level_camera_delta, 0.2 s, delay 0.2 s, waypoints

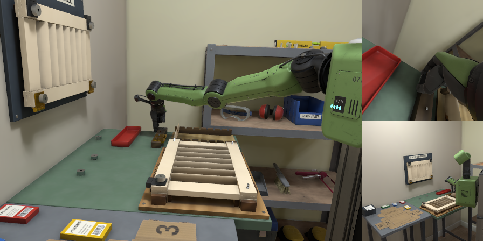R -106 348 1284, 1 100 0, 11 0 99, 18, tips 15 23 125, 15 68 125, 6 44 70, -10 40 62. Base. Camera 364, 1 23 97, 100 -4 0

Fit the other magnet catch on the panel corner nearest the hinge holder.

R500478500500500500485t502519495i502484495m500500494r500501496 B500500500
